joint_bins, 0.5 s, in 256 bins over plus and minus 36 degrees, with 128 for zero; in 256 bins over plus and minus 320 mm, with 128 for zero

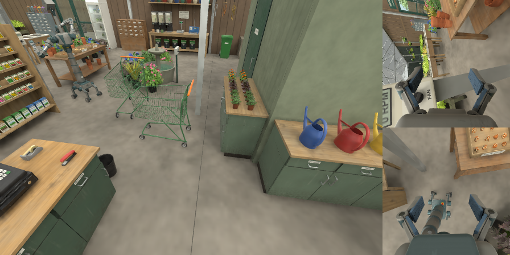R joints -25 143 64 141 -72 65 -92, 323 -111 1280, 45 4 -89, 10 -100 1, 96. L joints 2 52 16 128 75 -58 85, 478 305 1197, 77 -52 -38, -34 17 -92, 96. Torso joints 486. Base. Camera -3667 2537 1985, 25 -74 -62, -94 -35 3

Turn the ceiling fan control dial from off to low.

128 128 128 128 128 128 128 254 144 145 133 119 93 137 107 255 128 128 128 128
